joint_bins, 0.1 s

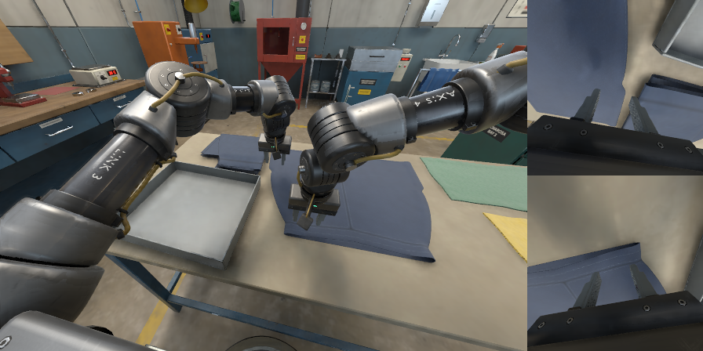R joints 121 4 -110 115 -64 13 20, 450 -39 886, 15 -1 -99, 0 100 -1, 52. L joints 110 1 -119 60 -66 16 -29, 702 92 891, 30 0 -95, 0 100 0, 52. Torso joints 587. Base. Head 12 40. Camera 133 18 1293, 75 16 -64, 21 -98 0

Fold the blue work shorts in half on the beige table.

125 122 128 123 128 127 129 120 125 128 128 128 130 125 128 121 128 128 128 128 128 128
